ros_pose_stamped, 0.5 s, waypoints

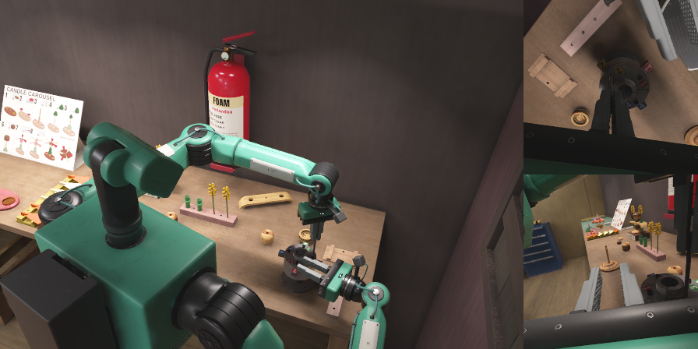R 438 -229 188, -2 100 0, 100 2 1, 24. L 539 -208 209, 1 0 -100, -78 63 -1, 4. Base. Camera -334 -578 1085, 68 44 -58, 56 -83 3
right_pose: {position: {x: 0.4376, y: -0.2294, z: 0.1878}, orientation: {x: -0.495, y: -0.505, z: -0.498, w: 0.503}}
right_gripper: {position: 0.0239}
left_pose: {position: {x: 0.5388, y: -0.2080, z: 0.2088}, orientation: {x: -0.433, y: 0.901, z: -0.002, w: 0.004}}
left_gripper: {position: 0.0041}
base: {forward: 0.0000, left: 0.0000, turn_left: 0.000}

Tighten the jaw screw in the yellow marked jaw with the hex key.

right_pose: {position: {x: 0.4371, y: -0.2293, z: 0.1881}, orientation: {x: -0.495, y: -0.506, z: -0.497, w: 0.502}}
left_pose: {position: {x: 0.5388, y: -0.2080, z: 0.2088}, orientation: {x: -0.837, y: 0.547, z: -0.004, w: 0.002}}
left_gripper: {position: 0.0000}
